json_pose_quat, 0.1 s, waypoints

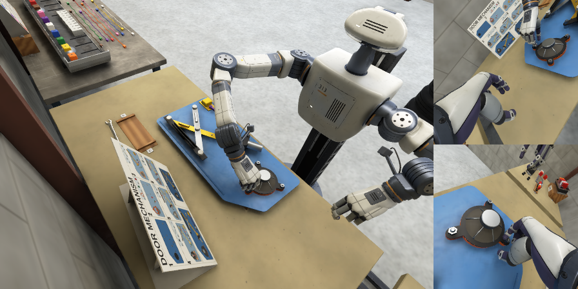R 539 10 56, -1 -1 -100, -14 99 0, 14, tips 15 26 124, 17 68 126, 6 44 74, -10 40 66, -21 39 59. L 419 298 164, 0 -1 -100, -91 42 0, 47, tips 15 -16 124, 24 -78 125, 6 -78 125, -10 -41 66, -21 -39 60. Base. Camera 943 270 826, -43 -47 -77, -79 62 6
{"right": {"position": [0.539, 0.010, 0.056], "rotation": [0.005, 0.069, -0.998, 0.003], "gripper": 0.014, "thumb": [0.015, 0.026, 0.124], "index": [0.017, 0.068, 0.126], "middle": [0.006, 0.044, 0.074], "ring": [-0.010, 0.040, 0.066], "little": [-0.021, 0.039, 0.059]}, "left": {"position": [0.419, 0.298, 0.164], "rotation": [0.000, 0.536, -0.844, 0.003], "gripper": 0.047, "thumb": [0.015, -0.016, 0.124], "index": [0.024, -0.078, 0.125], "middle": [0.006, -0.078, 0.125], "ring": [-0.010, -0.041, 0.066], "little": [-0.021, -0.039, 0.060]}, "base": [0.000, 0.000, 0.000]}

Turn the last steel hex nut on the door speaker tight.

{"right": {"position": [0.557, 0.008, 0.055], "rotation": [0.000, 0.063, -0.998, 0.002], "gripper": 0.019, "thumb": [0.015, 0.025, 0.125], "index": [0.014, 0.076, 0.127], "middle": [0.006, 0.043, 0.072], "ring": [-0.010, 0.040, 0.065], "little": [-0.021, 0.039, 0.060]}, "left": {"position": [0.421, 0.299, 0.162], "rotation": [0.002, 0.536, -0.844, 0.002]}, "base": [0.000, 0.000, 0.001]}
